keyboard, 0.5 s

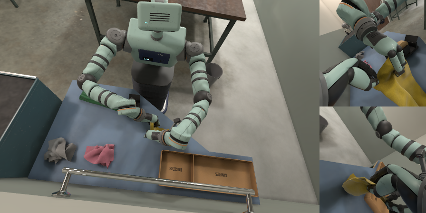R 45 721 242, 14 98 -14, 99 -15 -4, 0, tips 13 36 102, 18 47 105, 4 48 104. L 42 702 180, 2 98 18, 100 -1 -8, 0, tips 13 -35 103, 17 -47 104, 3 -46 104. Base. Camera 875, 10 90 43, 99 -11 0

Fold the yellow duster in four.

R> d16 r13 s2 L> d15 r23 s2
